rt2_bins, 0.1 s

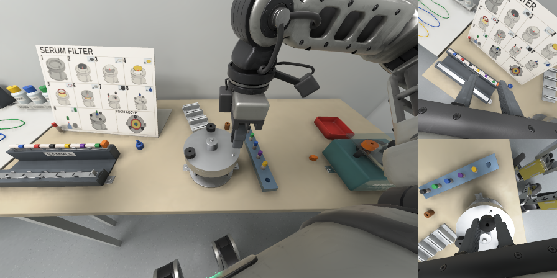R 298 -171 160, 0 -1 -100, -91 41 -1, 26. L 460 240 315, 57 2 -82, 5 -100 1, 40. Base. Head -22 46. Camera 115 -29 383, 65 -26 -72, -37 -93 0

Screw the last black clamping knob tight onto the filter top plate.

0 127 129 128 129 128 130 255 128 128 128 128 128 128 162 128 128 128 128 128
